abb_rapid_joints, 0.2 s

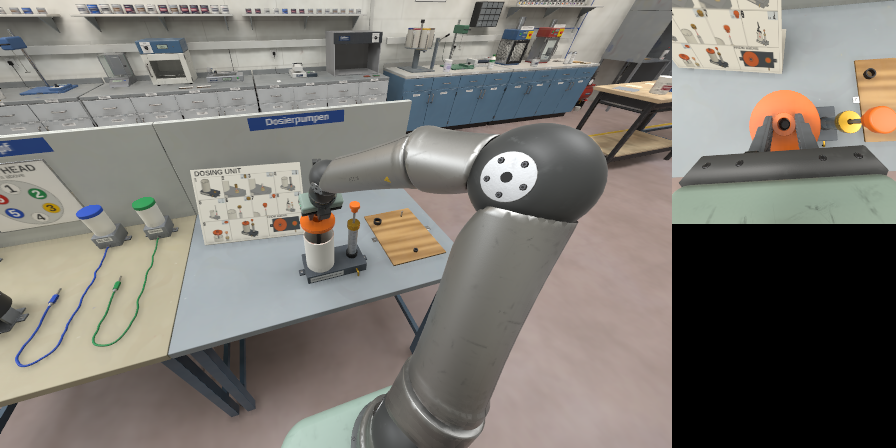R joints 58 21 70 115 137 -33 36, 572 11 1109, 51 1 -86, 2 -100 0, 31. Torso joints 550. Base. Head -17 41. Camera 13 125 1570, 72 -22 -66, -30 -96 0
MoveAbsJ [58.1,21.0,70.4,114.8,136.5,-32.6,36.4], vmax, fine, tool0;
g_MoveTo 30.7;
Set_torso [550.4];
Set_base [0.0,0.0,0.0];
Set_head [-17.2,41.3];

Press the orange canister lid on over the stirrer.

MoveAbsJ [57.9,21.0,70.1,114.9,136.3,-32.4,36.5], vmax, fine, tool0;
g_MoveTo 0.3;
